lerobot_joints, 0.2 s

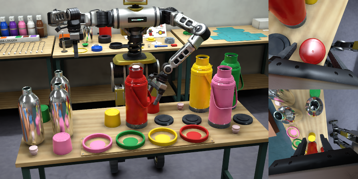R joints 109 68 -93 95 -82 104 117, 430 -381 411, 1 0 -100, -100 -1 -1, 46. L joints 83 27 -133 104 -123 20 -161, 368 41 77, 10 -47 -88, -98 -20 0, 107. Torso joints 470. Base. Camera 2176 -327 973, -90 13 -41, 15 99 -1
{"right_j1.pos": 109.4, "right_j2.pos": 68.0, "right_j3.pos": -93.1, "right_j4.pos": 94.6, "right_j5.pos": -81.8, "right_j6.pos": 104.1, "right_j7.pos": 116.6, "right_grip.pos": 42, "left_j1.pos": 83.5, "left_j2.pos": 27.3, "left_j3.pos": -133.0, "left_j4.pos": 103.6, "left_j5.pos": -123.0, "left_j6.pos": 19.9, "left_j7.pos": -161.3, "left_grip.pos": 97, "t1.pos": 469.9, "forward.pos": 0.0, "left.pos": 0.0, "turn_left.pos": 0.0}

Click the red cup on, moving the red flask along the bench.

{"right_j1.pos": 109.4, "right_j2.pos": 68.0, "right_j3.pos": -93.1, "right_j4.pos": 94.6, "right_j5.pos": -81.8, "right_j6.pos": 104.1, "right_j7.pos": 116.6, "right_grip.pos": 42, "left_j1.pos": 81.1, "left_j2.pos": 26.6, "left_j3.pos": -132.9, "left_j4.pos": 101.2, "left_j5.pos": -124.2, "left_j6.pos": 19.1, "left_j7.pos": -161.3, "left_grip.pos": 91, "t1.pos": 469.9, "forward.pos": -0.2, "left.pos": 0.0, "turn_left.pos": 0.0}
